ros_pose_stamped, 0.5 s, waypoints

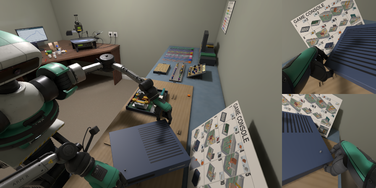R 535 -55 104, 16 24 -96, 98 -14 14, 18, tips 12 24 124, 14 70 125, 7 45 63, -10 42 56, -22 41 51. L 625 284 105, 11 -25 -96, -98 10 -14, 17, tips 11 -27 124, 14 -72 125, 6 -45 62, -10 -42 56, -22 -42 51. Base. Camera 699 -255 644, -29 78 -55, 94 34 -1
right_pose: {position: {x: 0.5353, y: -0.0551, z: 0.1038}, orientation: {x: -0.740, y: -0.657, z: -0.142, w: 0.035}}
right_gripper: {position: 0.0181}
right_thumb: {thumb_x: 0.0121, thumb_y: 0.0243, thumb_z: 0.1239}
right_index: {index_x: 0.0143, index_y: 0.0700, index_z: 0.1249}
right_middle: {middle_x: 0.0065, middle_y: 0.0446, middle_z: 0.0626}
right_ring: {ring_x: -0.0105, ring_y: 0.0420, ring_z: 0.0561}
right_little: {little_x: -0.0220, little_y: 0.0414, little_z: 0.0510}
left_pose: {position: {x: 0.6251, y: 0.2836, z: 0.1048}, orientation: {x: 0.658, y: -0.740, z: 0.133, w: 0.040}}
left_gripper: {position: 0.0170}
left_thumb: {thumb_x: 0.0109, thumb_y: -0.0267, thumb_z: 0.1236}
left_index: {index_x: 0.0140, index_y: -0.0721, index_z: 0.1252}
left_middle: {middle_x: 0.0063, middle_y: -0.0453, middle_z: 0.0622}
left_ring: {ring_x: -0.0101, ring_y: -0.0422, ring_z: 0.0560}
left_little: {little_x: -0.0219, little_y: -0.0417, little_z: 0.0510}
base: {forward: 0.0000, left: 0.0000, turn_left: 0.000}

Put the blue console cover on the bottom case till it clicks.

right_pose: {position: {x: 0.5296, y: -0.0434, z: 0.1066}, orientation: {x: -0.745, y: -0.650, z: -0.145, w: 0.036}}
right_gripper: {position: 0.0030}
right_thumb: {thumb_x: 0.0167, thumb_y: 0.0404, thumb_z: 0.1203}
right_index: {index_x: 0.0175, index_y: 0.0541, index_z: 0.1213}
right_middle: {middle_x: 0.0065, middle_y: 0.0447, middle_z: 0.0626}
right_ring: {ring_x: -0.0107, ring_y: 0.0422, ring_z: 0.0560}
right_little: {little_x: -0.0213, little_y: 0.0405, little_z: 0.0515}
left_pose: {position: {x: 0.6282, y: 0.2781, z: 0.1073}, orientation: {x: 0.640, y: -0.755, z: 0.138, w: 0.043}}
left_gripper: {position: 0.0017}
left_thumb: {thumb_x: 0.0161, thumb_y: -0.0420, thumb_z: 0.1198}
left_index: {index_x: 0.0177, index_y: -0.0534, index_z: 0.1205}
left_middle: {middle_x: 0.0063, middle_y: -0.0444, middle_z: 0.0628}
left_ring: {ring_x: -0.0105, ring_y: -0.0417, ring_z: 0.0567}
left_little: {little_x: -0.0211, little_y: -0.0408, little_z: 0.0516}
base: {forward: 0.0000, left: -0.0001, turn_left: 0.000}
